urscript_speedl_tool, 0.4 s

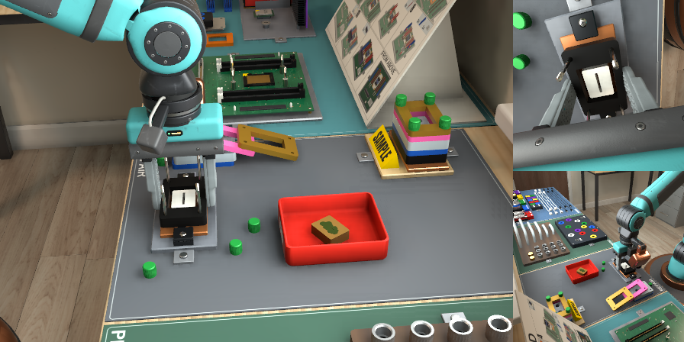R -108 476 676, 0 100 0, -100 0 -6, 57. Camera 506, -2 55 84, 100 3 0

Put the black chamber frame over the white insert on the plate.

speedl(in_tool([0.002, 0.001, 0.000, -0.01, 0.00, -0.02]), a=5)
rq_move(88)
